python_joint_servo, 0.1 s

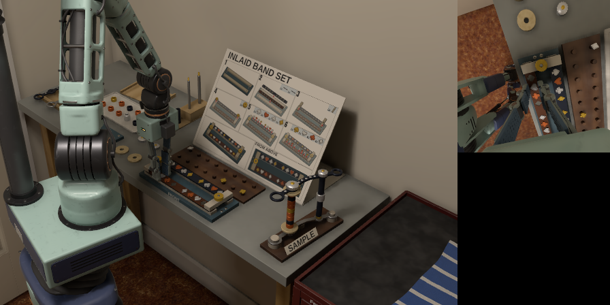R joints -59 23 -25 135 23 25 92, 300 196 47, 0 0 -100, 98 21 0, 22. Torso joints 396. Base. Camera -340 -1125 1093, 45 69 -56, 84 -54 0
arm.servo_j([-1.032, 0.402, -0.442, 2.363, 0.399, 0.440, 1.612])
arm.gripper.move(0.022)
torso.move(0.396)
base.move(0.000, 0.000, 0.000)

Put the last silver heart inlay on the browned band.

arm.servo_j([-1.038, 0.396, -0.448, 2.363, 0.392, 0.446, 1.617])
